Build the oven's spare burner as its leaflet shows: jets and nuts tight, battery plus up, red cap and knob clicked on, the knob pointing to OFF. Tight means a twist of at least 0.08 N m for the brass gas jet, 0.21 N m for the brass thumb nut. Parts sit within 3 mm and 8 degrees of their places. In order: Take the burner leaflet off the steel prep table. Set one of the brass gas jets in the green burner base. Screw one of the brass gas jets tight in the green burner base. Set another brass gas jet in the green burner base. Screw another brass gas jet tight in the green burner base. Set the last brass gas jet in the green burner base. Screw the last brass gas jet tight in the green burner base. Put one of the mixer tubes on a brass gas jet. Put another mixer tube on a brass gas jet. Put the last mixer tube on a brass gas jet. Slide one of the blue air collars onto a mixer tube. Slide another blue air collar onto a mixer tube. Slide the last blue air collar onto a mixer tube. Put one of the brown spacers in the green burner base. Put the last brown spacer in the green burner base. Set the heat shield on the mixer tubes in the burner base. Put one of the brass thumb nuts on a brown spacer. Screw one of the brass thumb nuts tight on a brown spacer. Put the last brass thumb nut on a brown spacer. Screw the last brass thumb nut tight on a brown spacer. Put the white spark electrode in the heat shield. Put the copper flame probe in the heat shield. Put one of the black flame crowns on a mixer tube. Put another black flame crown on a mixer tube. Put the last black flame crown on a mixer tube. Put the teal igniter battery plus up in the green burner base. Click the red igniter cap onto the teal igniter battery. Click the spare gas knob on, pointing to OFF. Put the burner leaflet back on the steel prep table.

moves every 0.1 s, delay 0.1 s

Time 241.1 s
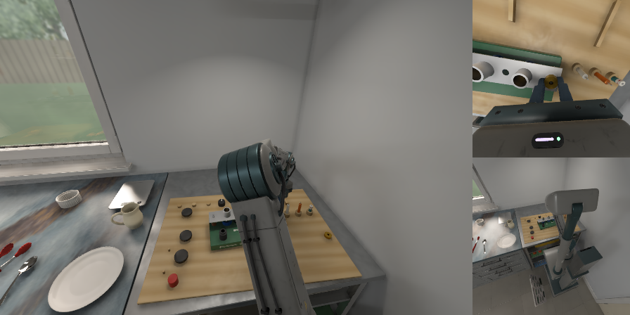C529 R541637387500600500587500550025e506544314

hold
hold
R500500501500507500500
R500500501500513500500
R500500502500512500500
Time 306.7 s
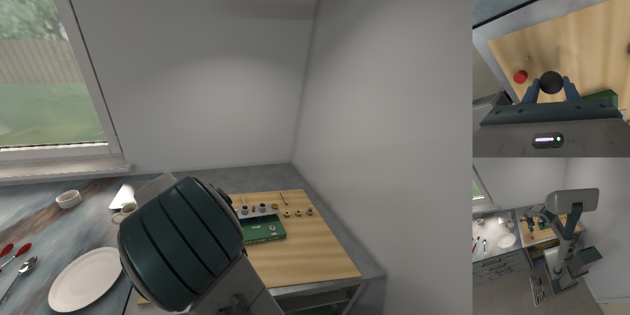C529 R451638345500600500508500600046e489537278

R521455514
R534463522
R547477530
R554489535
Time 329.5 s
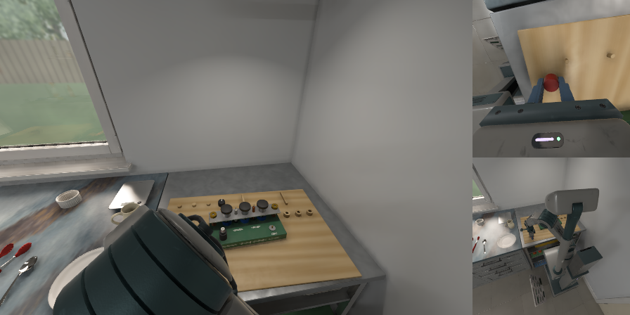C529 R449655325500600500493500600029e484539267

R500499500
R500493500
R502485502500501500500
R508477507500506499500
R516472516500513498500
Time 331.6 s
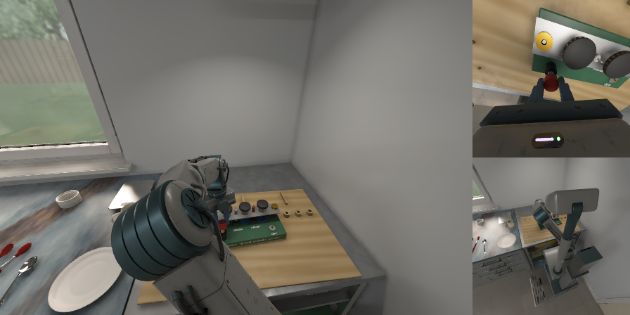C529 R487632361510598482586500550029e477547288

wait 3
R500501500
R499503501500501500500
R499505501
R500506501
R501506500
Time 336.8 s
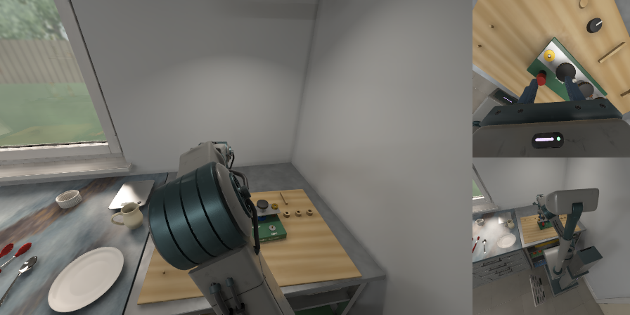C529 R486621375500600500534500594056e490540293

R495508549500440500500
R495509549500440500500
R495510548500440500500
R495516545500440501500
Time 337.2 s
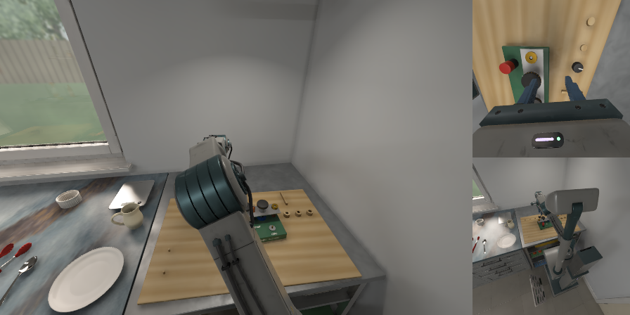C529 R484624395501600499452501588056e491549312

R495522541500442501500
R497530533501451501500
R497536525501462500500
R498538514501478500500e496519517
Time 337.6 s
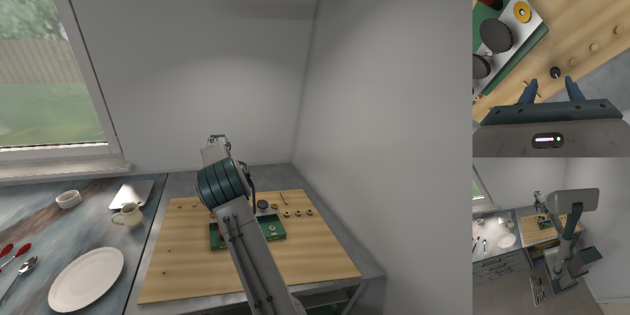C529 R482634410500600499405500533056e494559326

R499535507
R500526502
R500516500
R500507500
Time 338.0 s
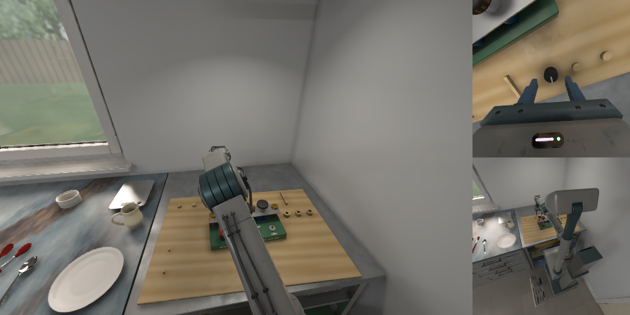C529 R482646413500600500402500520056e492564329

R500503499500500500500
hold
hold
hold
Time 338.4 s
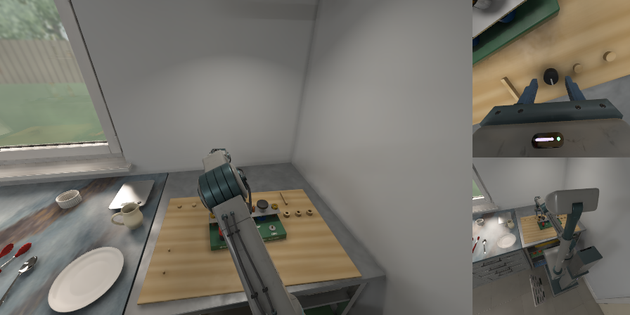C529 R482647413500600500402500520056e492564329

R500504500
R501509500
R501516500
R501518501
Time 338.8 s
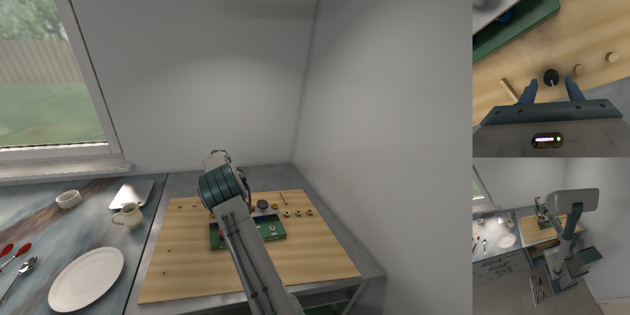C529 R482650413500600500402500520056e492564330

R500514500
R500508500
R500504500
R500502500500500500460
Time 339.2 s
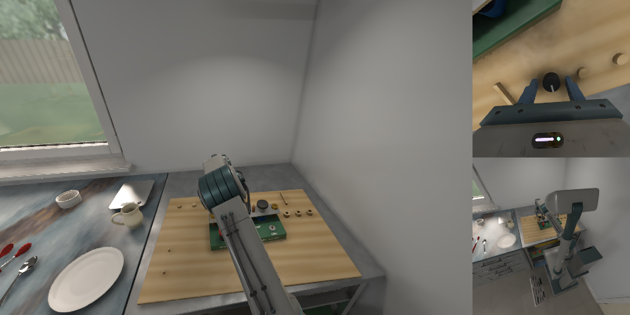C529 R482655413500600500402500520056e491566331

R501501500500500500460
R501500500500500500462
R500500500
R500499500
R500492500
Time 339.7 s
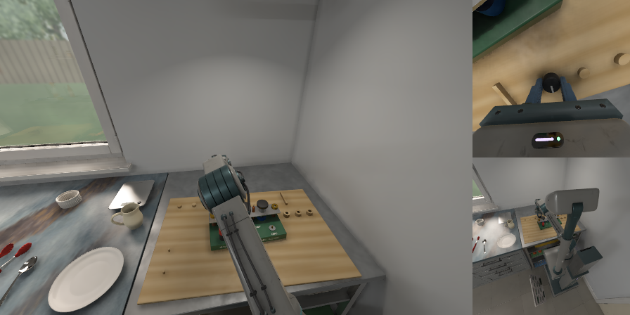C529 R482655413500600500402500520034e491567331

R500483500
R500469500
R501457499500501500500
R505450496500507500500
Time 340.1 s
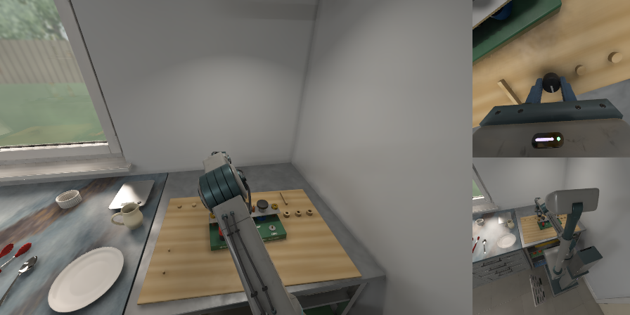C529 R482647413500600500402500520034e493563329

R511451491500516500500
R520457484500533500500
R529465478499547500500e502477475
R535476473499556500500e501478472
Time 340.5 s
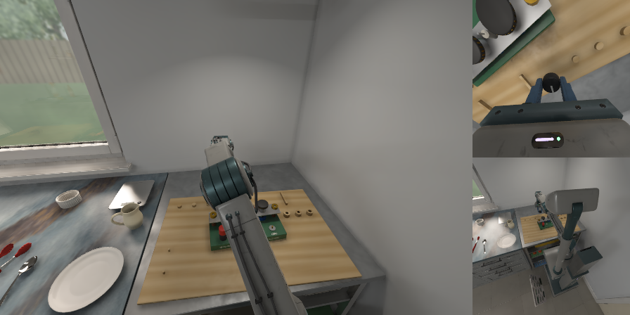C529 R488628409500600501413500550034e495554321

R538484471500558500500e501479472
R539489469500558500500
R539490469500558500500
R539492470499558500500
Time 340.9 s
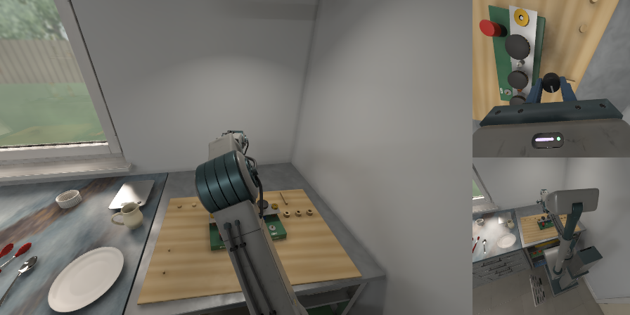C529 R503622397500600500476500597034e496545309

R538492471499558500500
R539492470500558500500e499490479
R539492469500558499500
R539495469500558499500
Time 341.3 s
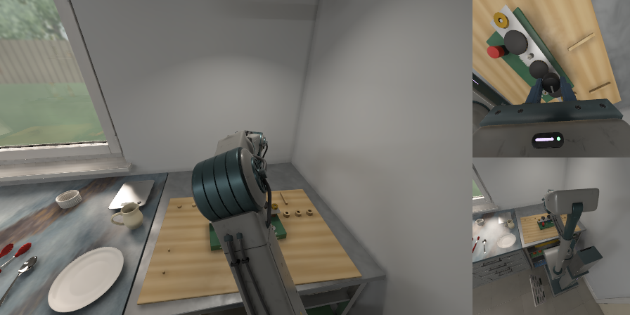C529 R516619386499600500545500589034e497541302

R537501471499558500500
R533512475500554500500
R526524480500547500500
R517534486500530499500
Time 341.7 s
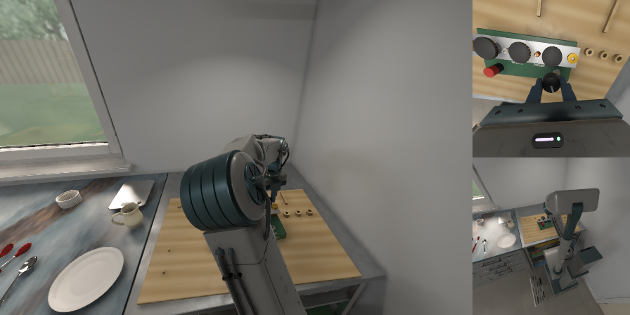C529 R532621373500600500598500522034e493541298

R510539492499514499500
R505539497e491512517
R502534499e493511516
R500525500
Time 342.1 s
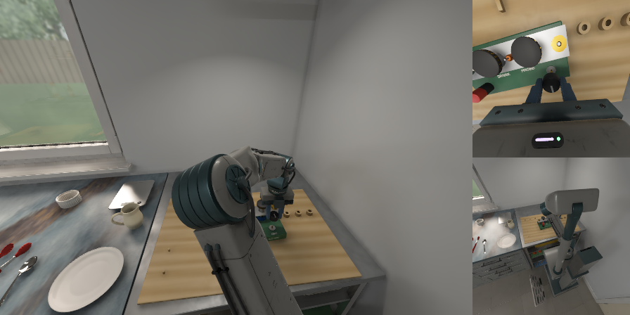C529 R536634370500600499600500502034e490544302

R500515500
R500507500
hold
hold
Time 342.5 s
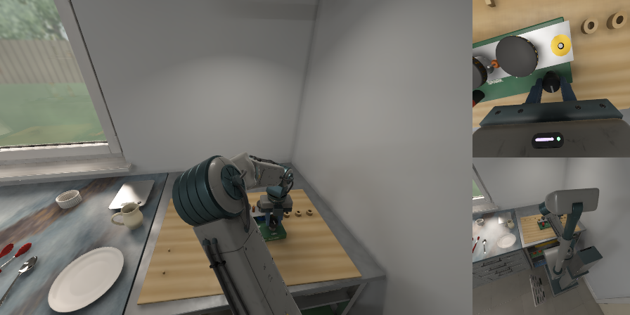C529 R536642370500600499600500502034e489547306

hold
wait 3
R500501501
R500503501501499501500
R500505501501498501500
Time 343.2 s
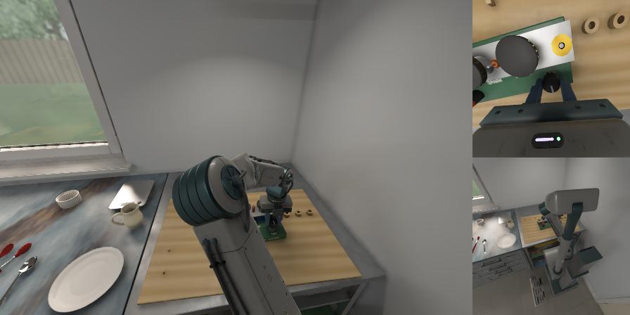C529 R536642371500600500600500503034e489547306

R500505500
R500504501
R500503500
R500504500
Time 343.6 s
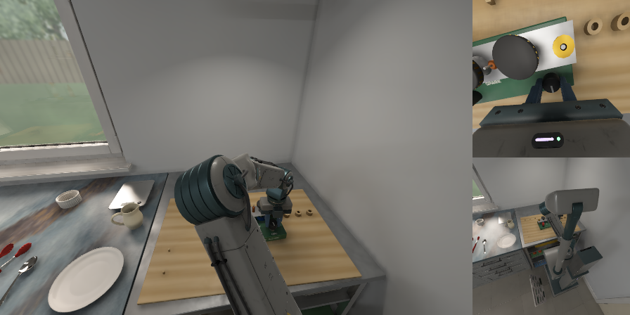C529 R536644371500600500600500504034e490547306

R500505500
R500506500
R500506500
R500506500
